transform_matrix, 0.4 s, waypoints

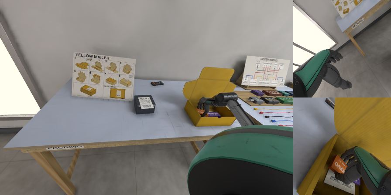R 303 -726 826, -4 -13 -99, 80 -60 5, 43, tips 16 16 124, 22 74 126, 4 74 126, -12 70 121, -27 68 109. L 287 476 914, 7 -4 -100, -86 50 -8, 83, tips 14 2 124, 21 -96 125, 4 -96 125, -12 -96 121, -28 -97 106. Base. Head -40 26. Camera 153 -59 1259, 59 -58 -56, -63 -77 12
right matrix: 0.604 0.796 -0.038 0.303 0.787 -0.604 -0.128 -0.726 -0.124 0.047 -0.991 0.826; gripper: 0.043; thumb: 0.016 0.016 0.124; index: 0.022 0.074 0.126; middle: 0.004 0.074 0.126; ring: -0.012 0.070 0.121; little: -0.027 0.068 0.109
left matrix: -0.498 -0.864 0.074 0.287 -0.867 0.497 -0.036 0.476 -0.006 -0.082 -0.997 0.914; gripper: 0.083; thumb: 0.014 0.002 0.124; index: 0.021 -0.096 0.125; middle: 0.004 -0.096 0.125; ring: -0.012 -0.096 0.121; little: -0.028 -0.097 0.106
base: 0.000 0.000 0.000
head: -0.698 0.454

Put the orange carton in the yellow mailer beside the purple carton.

right matrix: 0.605 0.796 -0.035 0.303 0.787 -0.603 -0.130 -0.725 -0.125 0.051 -0.991 0.810; gripper: 0.028; thumb: 0.019 0.061 0.107; index: 0.020 0.046 0.117; middle: 0.005 0.058 0.120; ring: -0.012 0.068 0.121
left matrix: -0.498 -0.864 0.074 0.287 -0.867 0.497 -0.036 0.476 -0.005 -0.082 -0.997 0.914
